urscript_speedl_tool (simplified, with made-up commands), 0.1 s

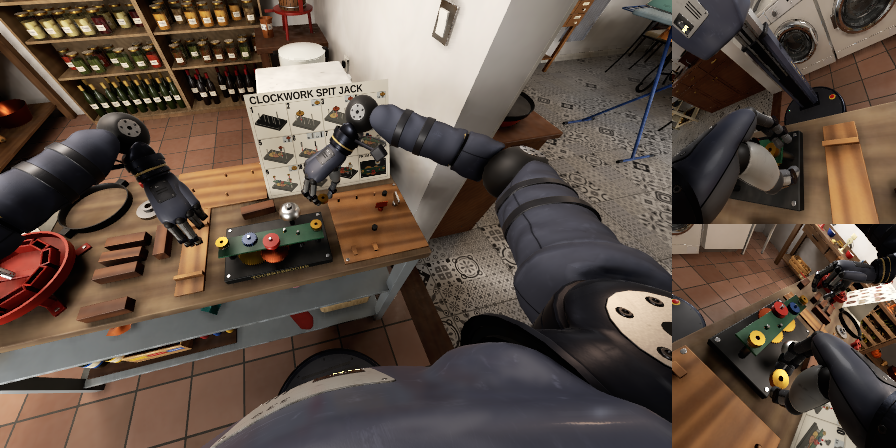R -35 463 415, -3 100 -2, -88 -4 -47, 22, tips 15 27 124, 24 64 126, 6 64 125, -10 41 56, -22 41 51. L -336 450 292, 1 100 0, -61 1 79, 34, tips 15 -22 124, 23 -71 126, 6 -71 125, -10 -40 66, -22 -40 59. Base. Camera 1402, 0 82 58, 100 0 0

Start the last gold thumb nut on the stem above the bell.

right: speedl(in_tool([-0.080, 0.159, -0.062, 0.01, 0.06, -1.14]), a=5)
right: rq_move(236)
right: set_thumb([0.000, 0.000, 0.000])
right: set_index([0.000, 0.000, 0.000])
right: set_middle([0.000, 0.000, 0.000])
right: set_ring([0.000, 0.000, 0.000])
right: set_little([-0.003, 0.010, -0.009])
left: speedl(in_tool([0.000, 0.000, 0.000, 0.00, 0.00, 0.00]), a=5)
left: rq_move(165)
left: set_thumb([0.000, 0.000, 0.000])
left: set_index([0.000, 0.000, 0.000])
left: set_middle([0.000, 0.000, 0.000])
left: set_ring([0.000, 0.000, 0.000])
left: set_little([0.000, 0.000, 0.000])
set_base([0.000, 0.000, 0.00])
